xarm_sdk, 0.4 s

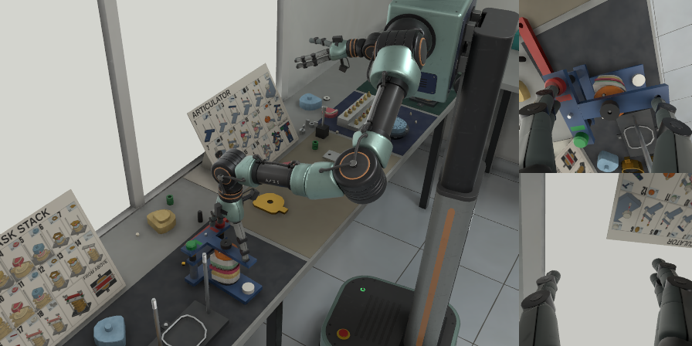R 473 -244 1135, 97 4 -24, -7 99 -12, 126, tips 0 -75 146, 12 74 147, -12 74 147. L 384 507 949, 6 -4 -100, -84 54 -7, 126, tips 0 76 145, 12 -75 147, -12 -74 146. Base. Camera -176 1540 2019, 34 -73 -59, -91 -42 0
right.set_servo_cartesian([472.6, -244.4, 1135.2, -153.7, 74.2, -150.5])
right.set_gripper_position(850)
right.move_thumb(0.0, -74.9, 145.6)
right.move_index(11.5, 73.7, 146.7)
right.move_middle(-11.5, 73.7, 146.7)
left.set_servo_cartesian([383.5, 506.5, 948.9, -176.0, -0.2, -122.9])
left.set_gripper_position(850)
left.move_thumb(0.0, 75.8, 144.9)
left.move_index(11.5, -74.7, 147.1)
left.move_middle(-11.5, -74.1, 146.5)
base.move(0.0, 0.0, 0.0)

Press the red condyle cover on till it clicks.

right.set_servo_cartesian([473.8, -244.0, 1134.7, -153.7, 74.1, -150.6])
right.move_index(11.5, 73.6, 146.8)
right.move_middle(-11.5, 73.6, 146.8)
left.set_servo_cartesian([384.0, 506.6, 972.0, -177.0, 0.1, -122.9])
left.move_thumb(0.0, 74.5, 145.6)
left.move_index(11.5, -69.7, 147.9)
left.move_middle(-11.5, -74.0, 146.4)
base.move(0.1, 0.0, 0.0)
